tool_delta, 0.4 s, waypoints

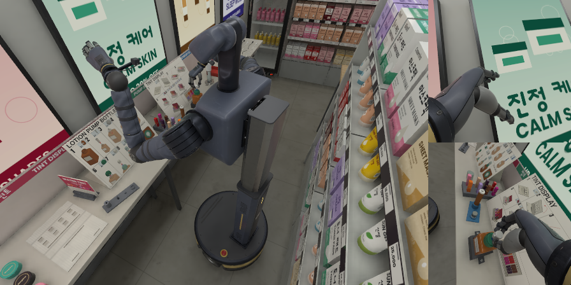R -144 744 1252, 1 100 -8, -88 -3 -47, 15, tips 16 32 124, 24 62 125, 6 61 125, -10 43 56, -22 42 51. L -485 364 872, -39 41 83, 50 85 -19, 96, tips 15 12 123, 21 -106 124, 4 -106 125, -13 -107 122, -28 -104 102. Base. Camera 1731, -2 72 69, 100 3 0

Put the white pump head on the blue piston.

R500499503500500500486t501510497i499494499m500497499r500499500l500500500 L500500500 B500500500
